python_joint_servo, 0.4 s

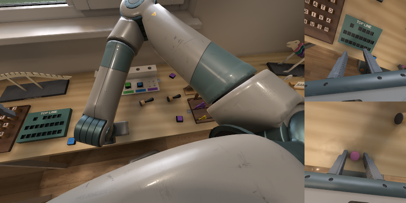R joints 97 -10 -111 133 -108 84 -23, 329 64 17, 29 -6 -96, -21 -98 0, 50. L joints 131 72 -122 126 -76 89 -112, 444 401 186, 0 -1 -100, 30 -95 1, 50. Torso joints 598. Base. Camera 119 -21 548, 49 -19 -85, -35 -94 0
right.servo_j([1.697, -0.180, -1.943, 2.317, -1.878, 1.470, -0.394])
right.gripper.move(0.050)
left.servo_j([2.287, 1.260, -2.130, 2.199, -1.332, 1.550, -1.958])
left.gripper.move(0.050)
torso.move(0.598)
base.move(0.000, 0.000, 0.000)

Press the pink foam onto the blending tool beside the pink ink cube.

right.servo_j([1.698, -0.180, -1.942, 2.317, -1.876, 1.470, -0.395])
right.gripper.move(0.033)
